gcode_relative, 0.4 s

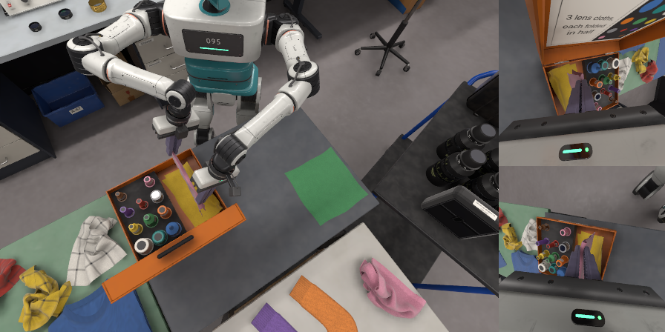R 494 -109 1045, 20 -27 -94, -56 75 -34, 10. L 654 14 1044, 27 -36 -89, 54 -71 45, 2. Base. Camera 863 147 1849, -39 1 -92, -8 100 5

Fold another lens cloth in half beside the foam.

T1 G91 G1 X23.1 Y-29.0 Z-20.8 A-3.3 B-2.4 C0.1 S5.7
T2 G91 G1 X23.9 Y-29.4 Z-22.0 A-3.9 B-3.0 C-0.1 S1.9
